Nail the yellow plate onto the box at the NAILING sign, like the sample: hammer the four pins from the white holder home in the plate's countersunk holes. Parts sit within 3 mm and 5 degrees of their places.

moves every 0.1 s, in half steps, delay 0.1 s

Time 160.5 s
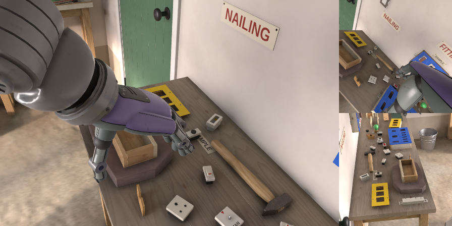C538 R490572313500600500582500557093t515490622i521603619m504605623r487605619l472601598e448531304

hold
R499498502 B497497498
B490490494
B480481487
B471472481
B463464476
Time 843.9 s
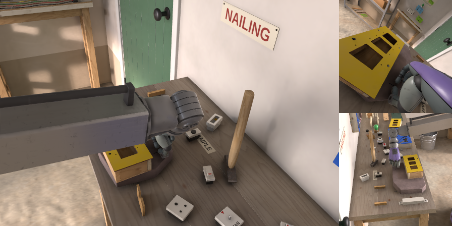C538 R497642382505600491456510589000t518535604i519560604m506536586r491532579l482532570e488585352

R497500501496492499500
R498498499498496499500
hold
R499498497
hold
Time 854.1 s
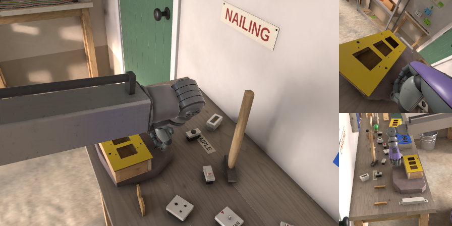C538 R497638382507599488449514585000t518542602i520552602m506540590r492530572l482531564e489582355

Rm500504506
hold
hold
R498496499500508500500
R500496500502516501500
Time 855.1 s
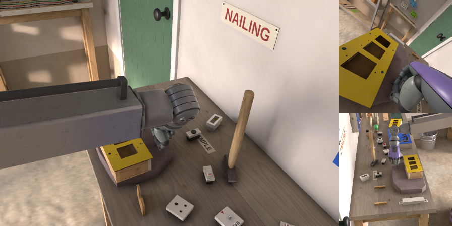C538 R497637383503600492471509595000t518542603i520552602m506543596r492530572l482531564e485582350

R498494499509536501500
R499492497508536503500
R499492497506534502500
R499494497507530500500
R498496499506522499500
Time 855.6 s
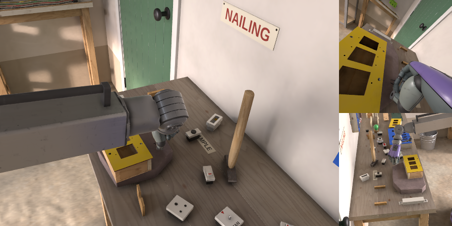C538 R497636383500600498500502600000t518542603i520552602m506543596r492530572l482531564e479582345

R498496499503512499500
hold
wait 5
Rm500496500
Rm499505505
hold
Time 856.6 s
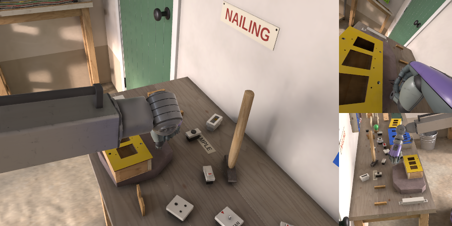C538 R497636383500600499508501600000t518542603i520552602m506543596r492530572l483531564e476582344

Rm500505506
Rm500506505
Rm500506505
Rm499505505
Rm500503503
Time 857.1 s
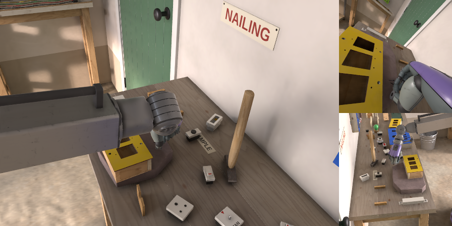C538 R497636383500600499508501600000t518542603i520552602m505550603r492530572l483531564e476582344

hold
hold
R498486499499506497500
R497474498500512493500
R497456498499520487500
R496444499496524481500
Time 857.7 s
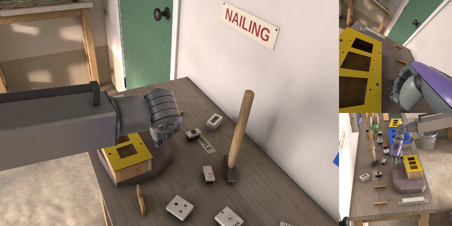C538 R497634383502600499512501599000t518542603i520552602m505553606r492530572l483531564e474580344

R494444501494526477500
R493454500492524473500
R494464498489520469500
R491474499488516468500
R490480501486514467500
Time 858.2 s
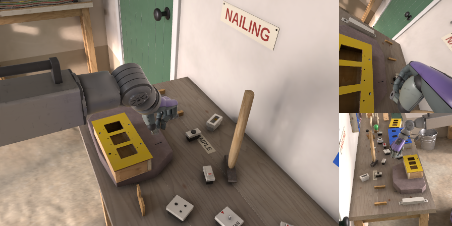C538 R497622383521597491532502595000t518542603i520552602m505553606r492530572l482531564e459571347

R492484502486512467500
R492484502484512466500
R493486500485512468500
R493486500486512467500
R493486500486512467500
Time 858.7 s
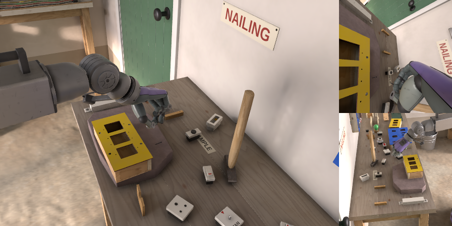C538 R496618383545586476543503590000t518542603i520552602m505553606r492530572l483531564e444571354

R493486500485512468500
R493486500485512468500
R494488501487510472500
R496490499490508479500
hold
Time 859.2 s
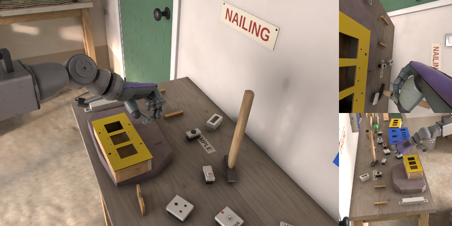C538 R495615383562568461552501585000t518542603i520552602m505553606r492530572l482531564e433575361

R501498496498502496500
R501498496
R499498497
hold
hold
R499496497
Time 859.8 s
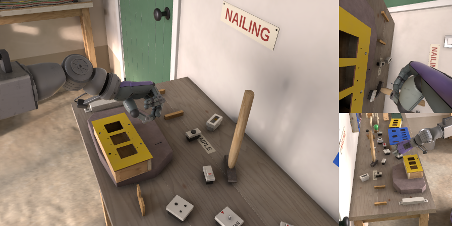C538 R495614384564564458554501584000t518542603i520552602m505553606r492530572l483531564e432576362

Re500500500
hold
Re500504500
hold
Re498506499
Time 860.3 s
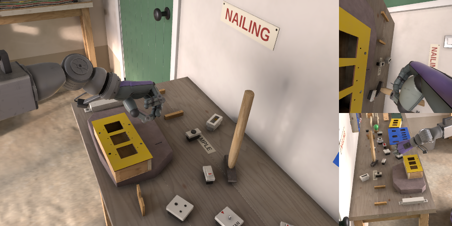C538 R495614383564564458554501584000t518542603i520552602m505553606r492530572l483531564e431576362

R499494497501500498500e500504500
Re500508500
R499496497e497506501
Re502504501
Re502506501
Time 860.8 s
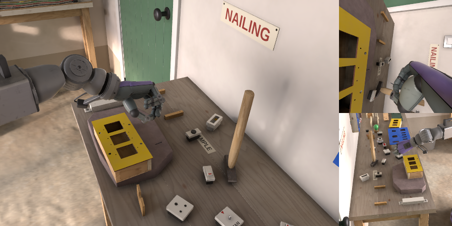C538 R495614383565564459554500584000t518542603i520552602m505553606r492530572l483531564e431578362

Re502506501
Re500508500
Re501508503
Re502508501
Re501508503
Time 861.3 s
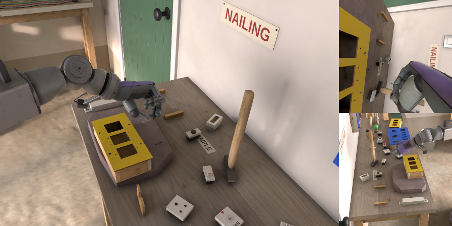C538 R495614383565564459554500584000t518542603i520552602m505553606r492530572l483531564e431579362

Re500506500
Re502508501
Re501508503
Re502508501
Re501508503
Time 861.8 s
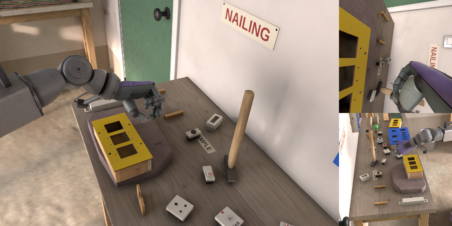C538 R495614383565564459554500584000t518542603i520552602m505553606r492530572l483531564e431581362

Re502508501
Re502510501
Re502508501
Re501508503
R501498498
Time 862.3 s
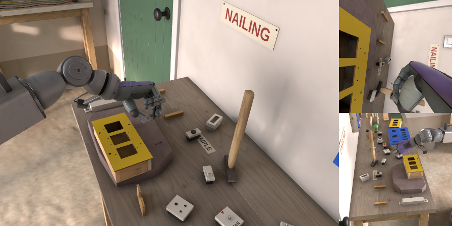C538 R495614383565564459554500584000t518542603i520552602m505553606r492530572l483531564e432583362

R499500497e502506501
Re500504500
Re500506500
Re502504501
hold
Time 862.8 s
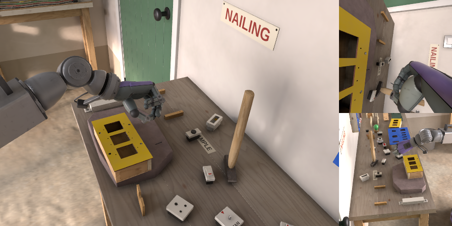C538 R495614383565564459554500584000t518542603i520552602m505553606r492530572l483531564e432584362

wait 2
Rm500496500
Rm500501502
Rm500502503
Rm500504503
Rm500502503
Rm500502503
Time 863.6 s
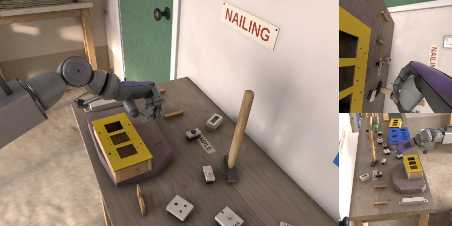C538 R495614383565564458554500584000t518542603i520552602m505555610r492530572l483531564e432584362

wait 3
Rm500501502
Rm500502502
Rm500502502
Rm500502502
Rm500502502
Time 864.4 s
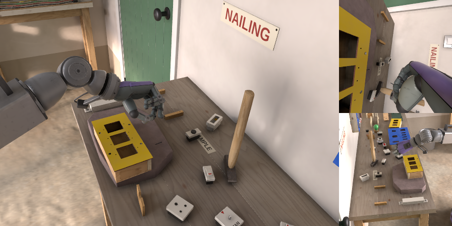C538 R495614383565564458554500584000t518542603i520552602m504558614r492530572l483531564e432584362

Rm500502502
Rm500502502
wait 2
R496502495497500493500
R492504490493500486500
R487508487488502475500
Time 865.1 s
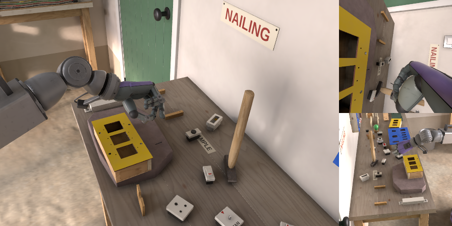C538 R495614383565563458554500584000t518543602i520552602m504561617r492530572l482531564e431585362

R485508483485502468500
R482510481484500466500
R482512481484500466500
R482514481483502465500
R483516482484502466500i500498499m500502502
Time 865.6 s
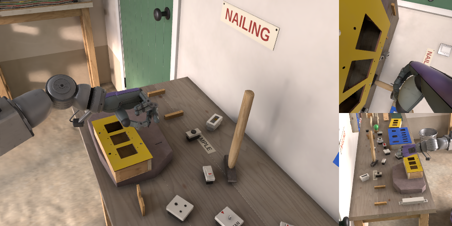C538 R491616380578539451554497584000t518543602i520552602m504561617r492530572l483531564e421597361

R481522485489500476500
R482530488494500487500m500502502
R485528490m500502502
R491516492m500502502
Rm500502502
